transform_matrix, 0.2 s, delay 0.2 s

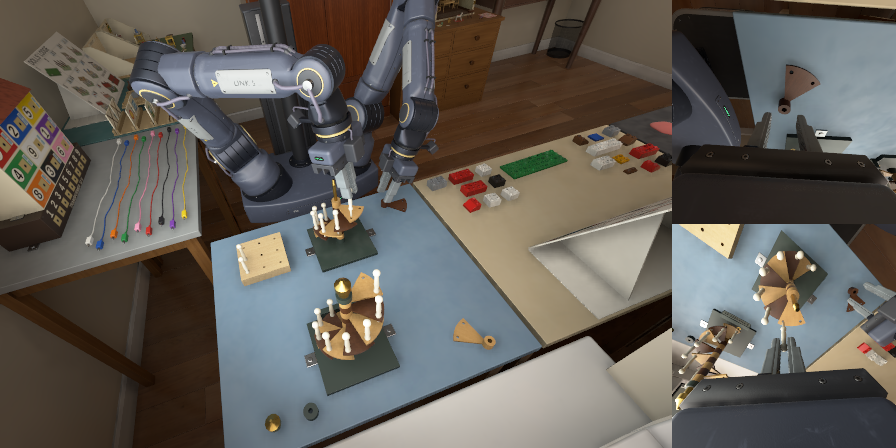R 462 16 954, 13 11 -99, -64 77 0, 10. L 330 160 787, -1 -34 -94, 100 -3 0, 36. Base. Camera 919 -126 1363, -67 16 -72, 32 94 -9
right matrix: -0.757 -0.639 0.133 0.462 -0.630 0.769 0.109 0.016 -0.172 -0.001 -0.985 0.954; gripper: 0.010
left matrix: 0.028 1.000 -0.011 0.330 0.940 -0.030 -0.341 0.160 -0.341 -0.001 -0.940 0.787; gripper: 0.036
base: 0.000 0.000 0.000

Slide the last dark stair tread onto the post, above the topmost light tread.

right matrix: -0.758 -0.639 0.132 0.462 -0.630 0.769 0.109 0.016 -0.171 -0.001 -0.985 0.937; gripper: 0.000
left matrix: 0.028 1.000 -0.012 0.330 0.939 -0.030 -0.341 0.160 -0.341 -0.002 -0.940 0.763
